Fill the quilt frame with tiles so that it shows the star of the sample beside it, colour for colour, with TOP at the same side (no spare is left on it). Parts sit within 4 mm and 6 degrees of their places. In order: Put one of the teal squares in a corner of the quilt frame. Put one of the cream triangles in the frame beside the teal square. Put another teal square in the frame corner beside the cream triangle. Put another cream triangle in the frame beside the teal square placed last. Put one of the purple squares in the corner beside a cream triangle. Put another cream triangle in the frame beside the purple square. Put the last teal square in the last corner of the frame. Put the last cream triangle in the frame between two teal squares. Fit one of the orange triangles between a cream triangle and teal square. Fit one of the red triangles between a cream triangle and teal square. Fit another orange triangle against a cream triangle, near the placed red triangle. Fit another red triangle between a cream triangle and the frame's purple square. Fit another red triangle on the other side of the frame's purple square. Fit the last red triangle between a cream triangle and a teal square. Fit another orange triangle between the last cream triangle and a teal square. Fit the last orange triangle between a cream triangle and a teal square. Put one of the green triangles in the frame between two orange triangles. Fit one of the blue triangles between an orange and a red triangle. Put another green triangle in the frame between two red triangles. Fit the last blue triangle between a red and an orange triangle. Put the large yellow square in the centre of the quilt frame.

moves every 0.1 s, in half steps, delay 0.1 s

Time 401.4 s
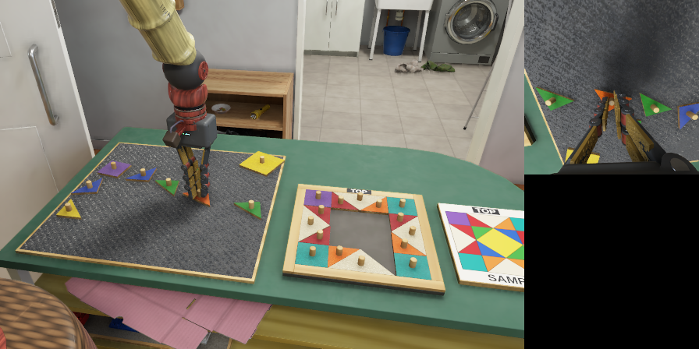C533 R463633444500600500405500530011e438483381

R501498498500500500497
R501488498
R501472498
R507456494
R516448487
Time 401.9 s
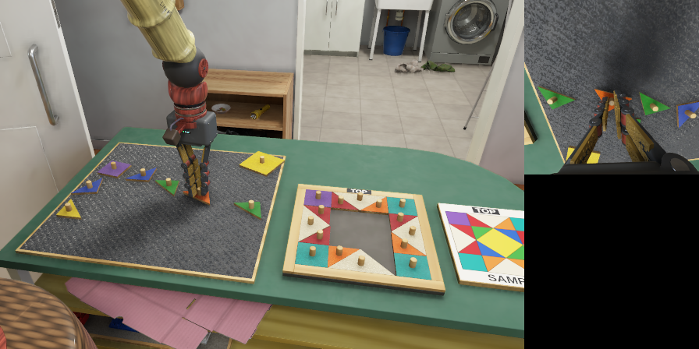C533 R463631444500600500405500530010e438482380

R537450479500504500500
R563462464499508502500
R586478452499510502500
R601490443500512500500
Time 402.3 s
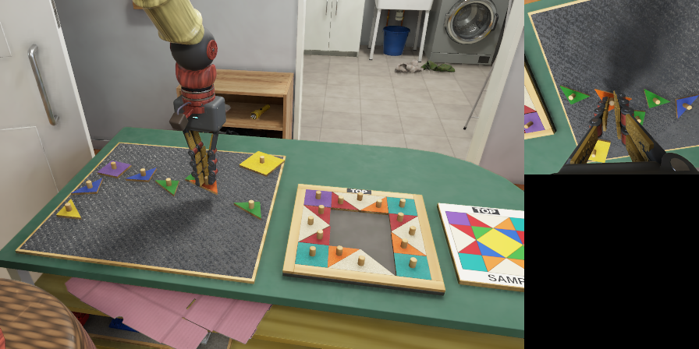C533 R470622440500600500405500533010e441476374

R607498439500512500500
R609498438498512499500
R609498438499514497500
R607498439499514497500
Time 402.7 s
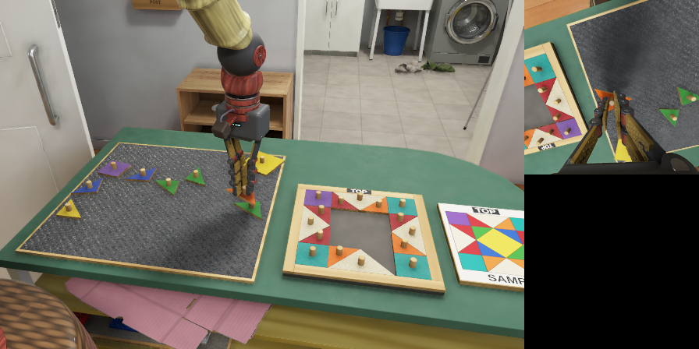C533 R492621428499600500409499541010e452476368

R607496439499512497500
R608496442499512497500
R607498439499512497500
R607498439501512498500
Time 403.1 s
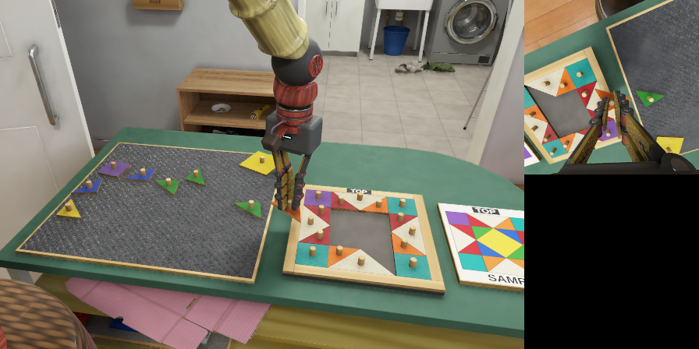C533 R516621416499600500413499549010e463479362

R607502439501514498500
R606508441498514499500
R601512443498512499500
R592512448499510497500
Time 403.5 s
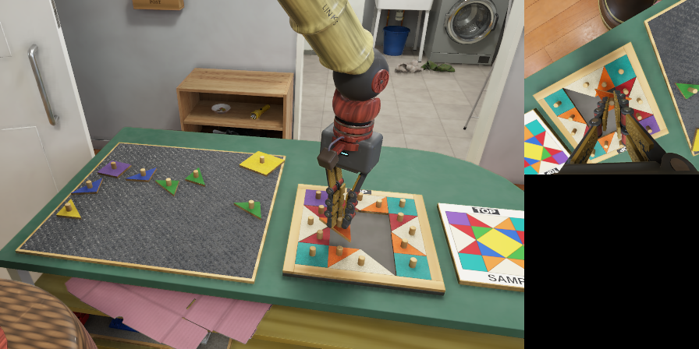C533 R539622403499600500418499558010e476484356

R570508458500508496500
R541504474499506497500
R516500487
hold
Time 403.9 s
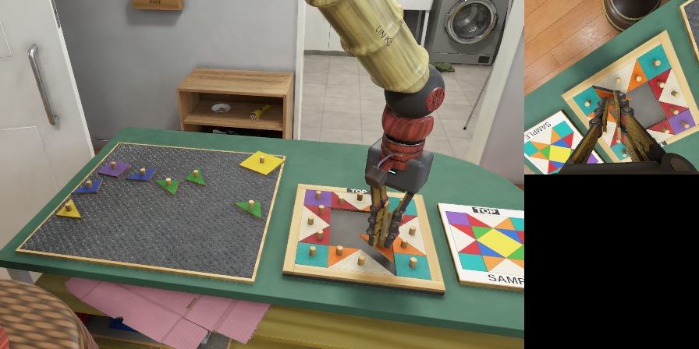C533 R554625394499600500422499562010e485490352

hold
R498496499
hold
R498504499501498498500
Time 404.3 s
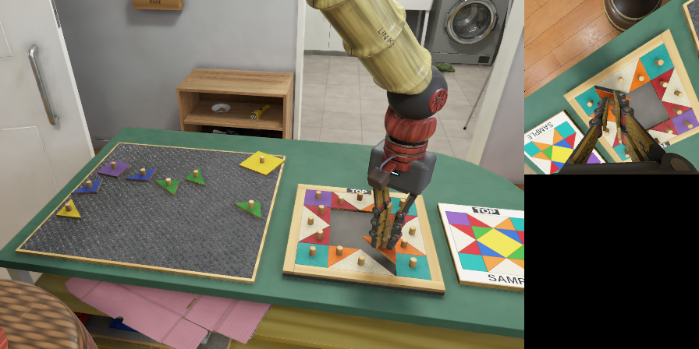C533 R555625394500600500422500563010e485490352

R500514500501494498500
R498522499500492500500
R498522499
R496518498
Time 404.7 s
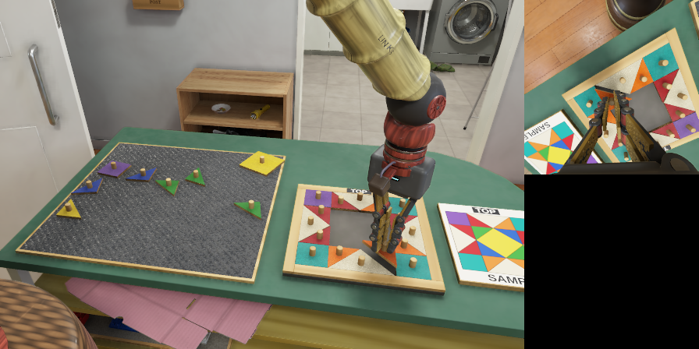C533 R555628394500600500420500560010e486492353

R497512497
R498504495
R499500491
R499498493
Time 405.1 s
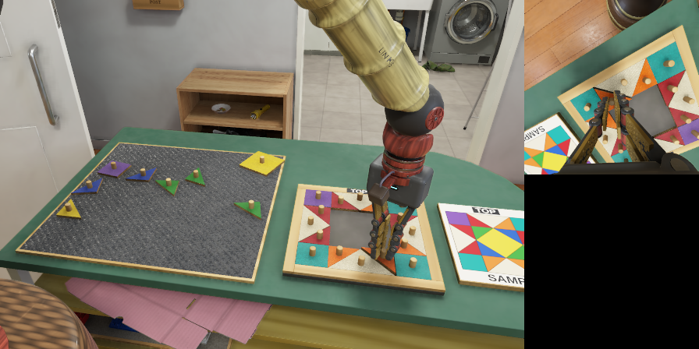C533 R555632394500600500420500560010e487494353

R498498495
R499498497
hold
hold
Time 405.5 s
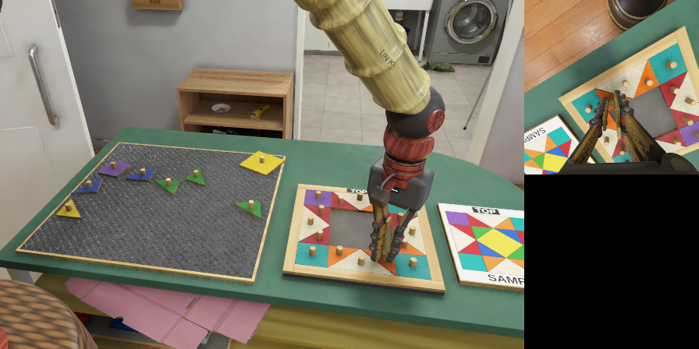C533 R556632393500600500420500559010e487494353

hold
hold
R496496498
hold
hold
R496496498500500500516
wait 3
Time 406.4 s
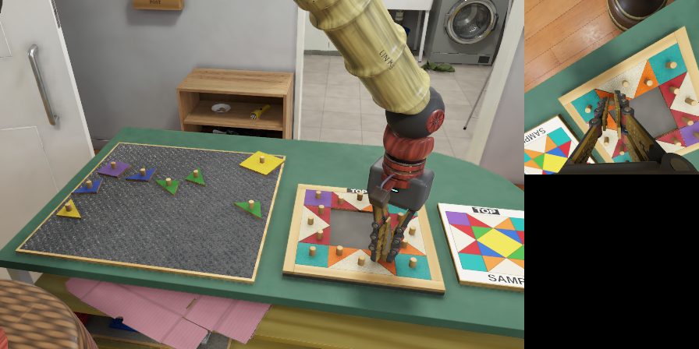C533 R555632393500600500420500560013e487494353

hold
hold
R496488498
R496474498
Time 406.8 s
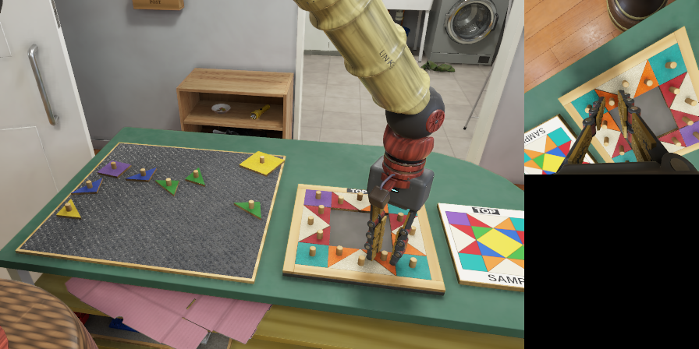C533 R555632393500600500420500560026e487494353

R493462501
R483456508500496500500
R465460522500488500500
R441468536500482500500
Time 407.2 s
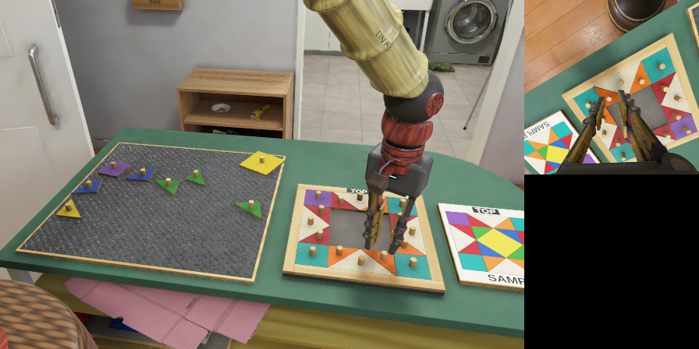C533 R553625394500600500418500558026e485490352

R419482548500476500500
R406490556500472500500
R402494560500470500500
R400496561502468501500
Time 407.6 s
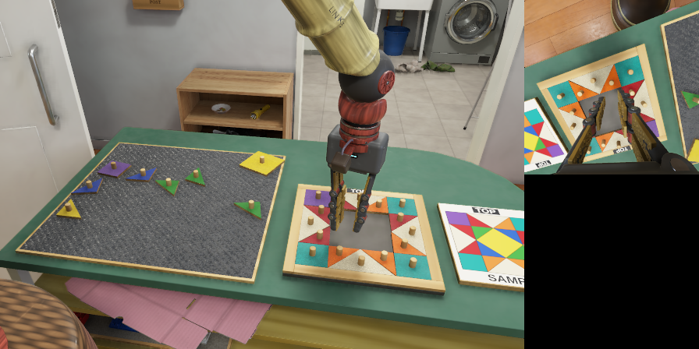C533 R536622405501600500409501542026e475484356

R400498561501468503500
R398498561501468503500
R400502561500470500500
R400508561500470500500
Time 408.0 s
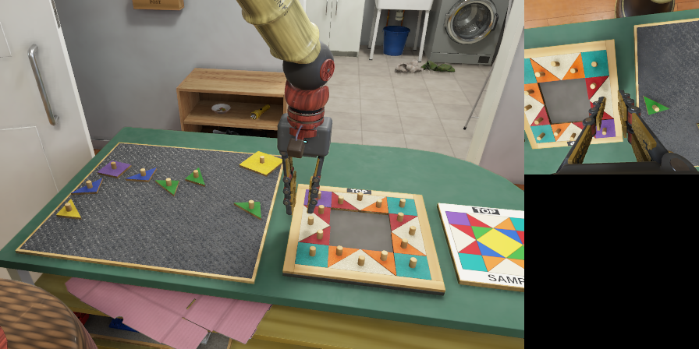C533 R515623419500600500402500520026e465481363

R403512559501470503500
R412512554501472503500
R432510541502478501500
R457506523502488501500
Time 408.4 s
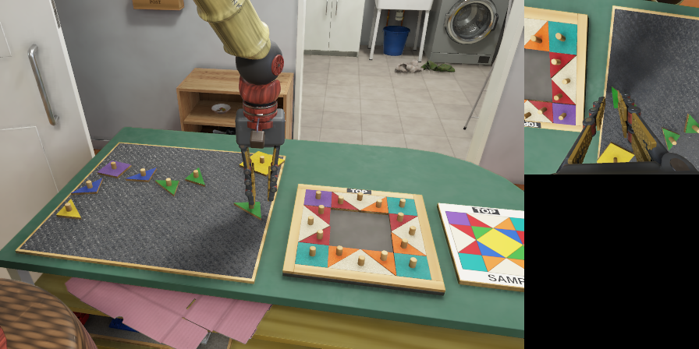C533 R496625431500600499400500499026e455481370

R480504507502494501500
hold
hold
hold
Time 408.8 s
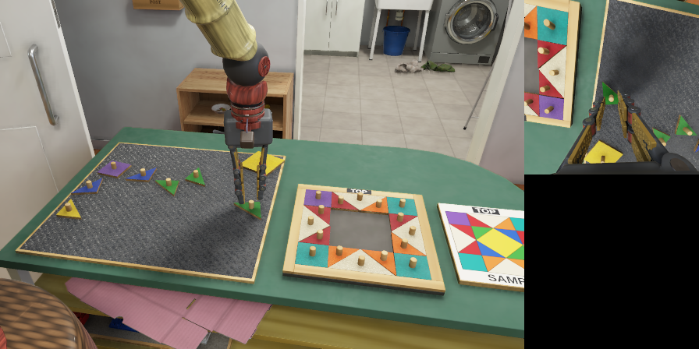C533 R492627433500600500400500495026e453481372

R498496499
R497504501
R497518501
R498528499
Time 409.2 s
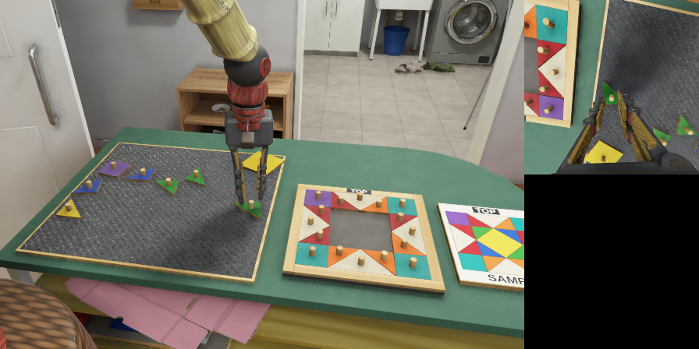C533 R492628433500600500400500495026e453482373

R498526499
R498514499500500500500
R499504497
hold
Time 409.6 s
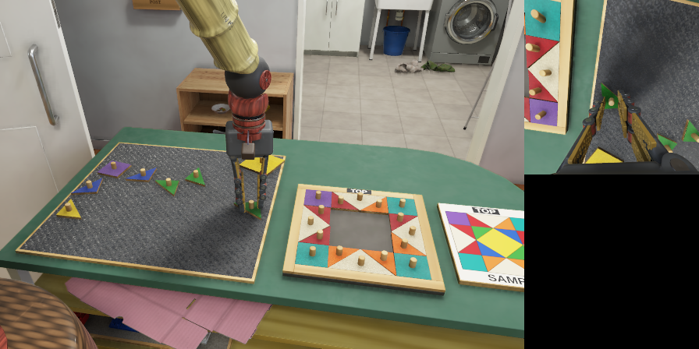C533 R492633434500600500400500495026e454485375

hold
hold
R498496499500500500482
hold
hold
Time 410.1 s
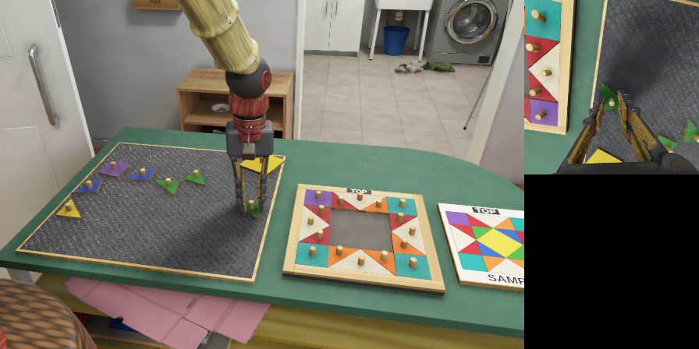C533 R493633433500600500400500495026e455485375

hold
hold
hold
hold
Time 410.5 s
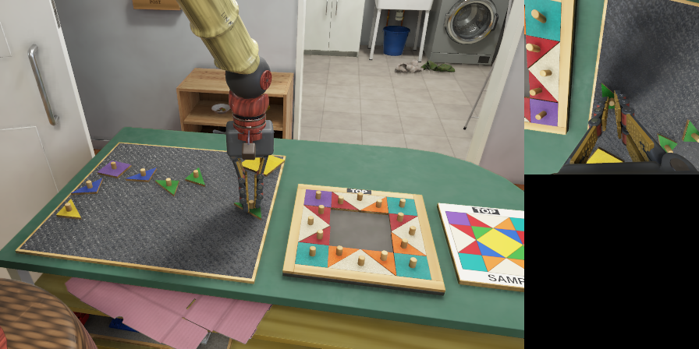C533 R493633433500600500400500495011e455485375

hold
R498488499
R498470499
R503454497500504500500
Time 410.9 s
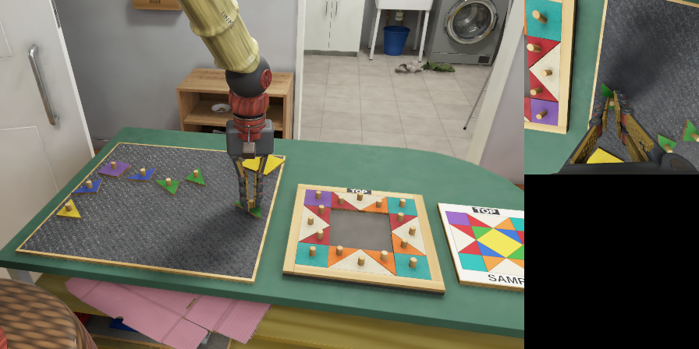C533 R493632434500600500400500495011e454485375

R513448490500512500500
R532452481500528500500
R554464471500546500500
R577478463500564500500
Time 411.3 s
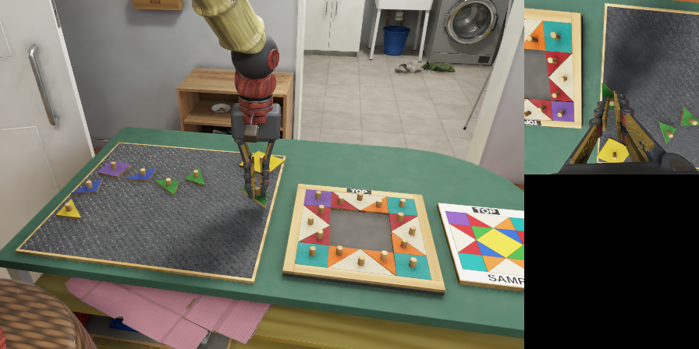C533 R497622431500600500400500509011e454480370

R592490457500574500500
R598496453500580500500
R597498450498582499500
R597496452498582499500
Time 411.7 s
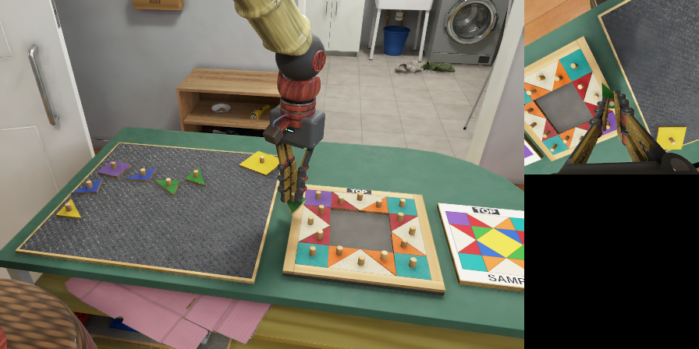C533 R517621422499600500420499560011e463481365

R597498452499582497500
R597502452499582497500
R597508452499580497500
R593512455501578498500
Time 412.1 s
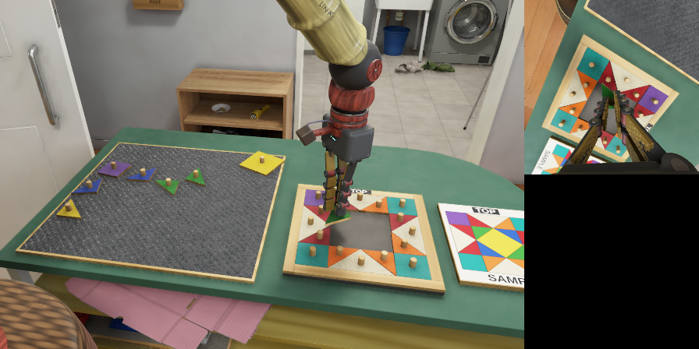C533 R538622412499600500468500595011e474486361

R585512458501572498500
R564508467498556499500
R539502480499534497500
R515500491501516498500
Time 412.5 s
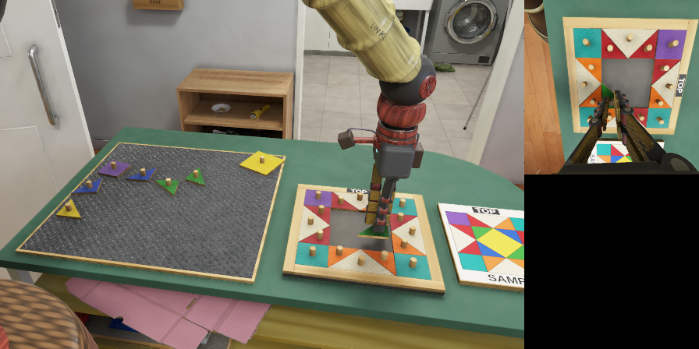C533 R555624405499600500514500599011e484493357

hold
hold
R498496499499498497500
hold
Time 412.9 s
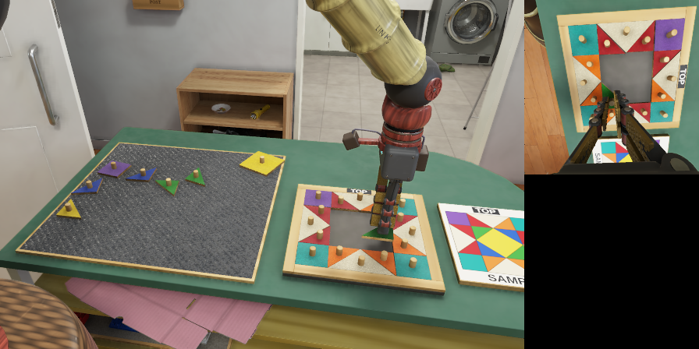C533 R556625404499600500518500598011e485494357

hold
R496510498500498500500
R497522497500496500500
R497528497500496500500
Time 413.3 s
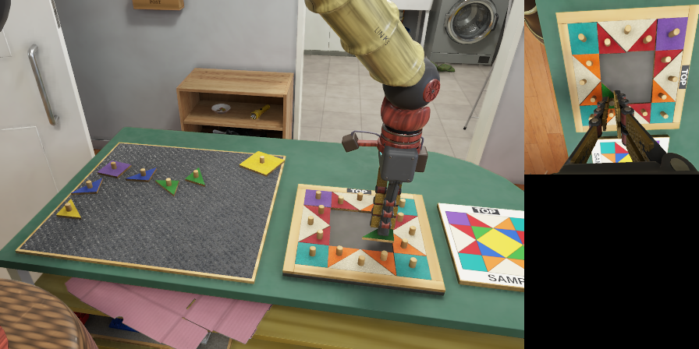C533 R556627404500600500517500599011e485494357

R498520499
R496514498
R499506497
R501502494
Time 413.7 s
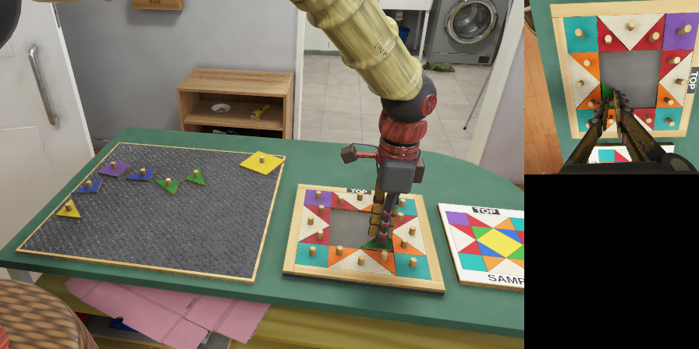C533 R556631404500600500515501599011e487497358

R501500494
R500498496
hold
R498496499
hold
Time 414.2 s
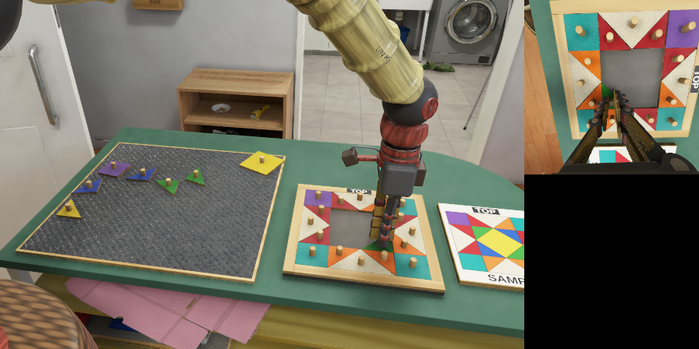C533 R557632403500600500515500599011e487498358

hold
R498496499500500500515
hold
hold
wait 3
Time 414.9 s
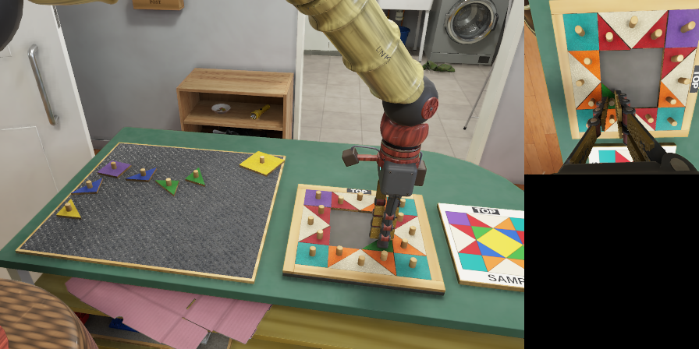C533 R557632403500600500515500599017e488498358

hold
hold
R496490498
R496476498
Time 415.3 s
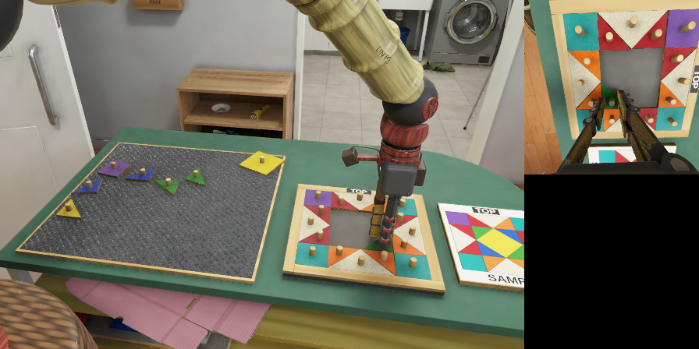C533 R557632403500600500515500599026e488498358

R491464501
R479456504
R454460511500498500500
R425468522500496500500
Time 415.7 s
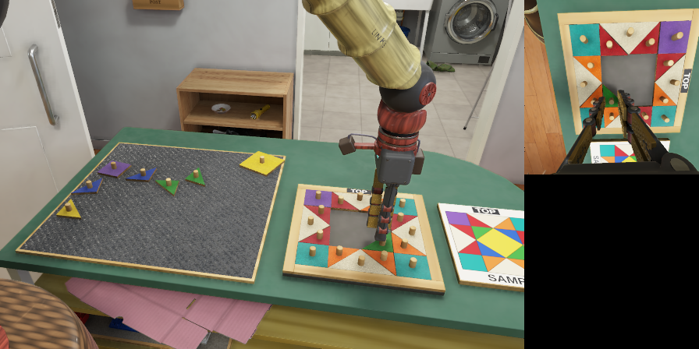C533 R554626404500600500515500599026e485494357

R398480530
R380490536500496500500
R373494537500496500500
R371496538501496503500
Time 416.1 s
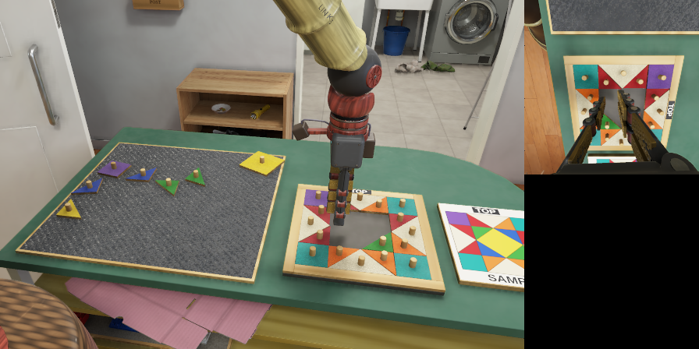C533 R532622411501600500512500599026e474485360

R372496539501494503500
R371498538
R371496538499496502500
R371496538499496502500
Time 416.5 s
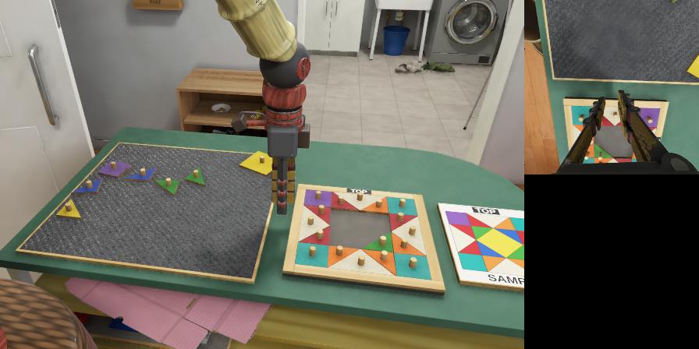C533 R505622420501600500509500600026e460478363

R372496539501494503500
R372496539
R371498538501496503500
R370496540502496501500
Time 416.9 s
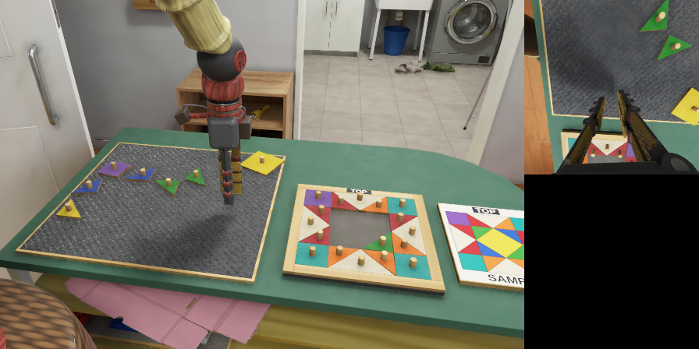C533 R479622428500600500506500600026e446475367

R370498540500494500500
R372496539
R372498539501496503500
R372496539501496503500
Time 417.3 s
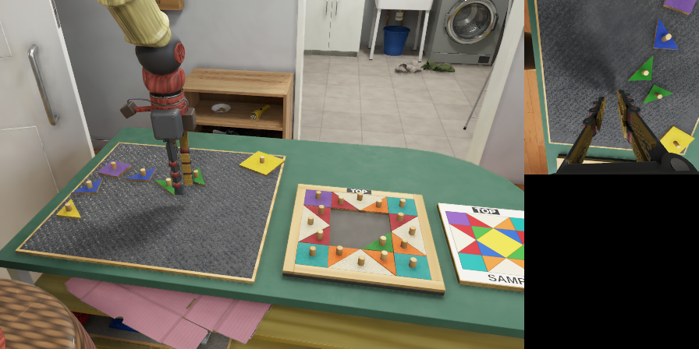C533 R452622436501600500502500600026e432473372

R372498539501494503500
R374498540
R374502540501496503500
R373508541501496503500
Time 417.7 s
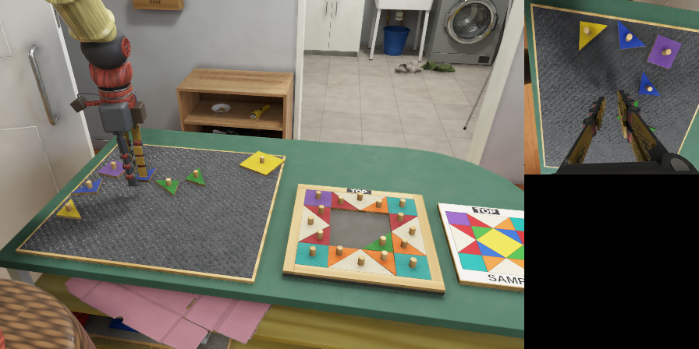C533 R425623445501600500499500600026e419474376

R379512539501496503500
R389514535501496503500
R415512527501496503500
R448508515
